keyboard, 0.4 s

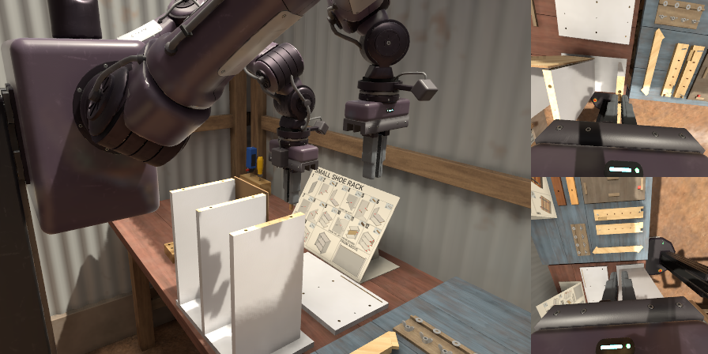R 186 199 651, 1 100 0, -81 1 -59, 7. L 59 309 807, 0 100 0, 58 0 -81, 6. Base. Camera 711, 0 31 95, 100 -1 0

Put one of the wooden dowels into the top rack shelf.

L> f17 x6
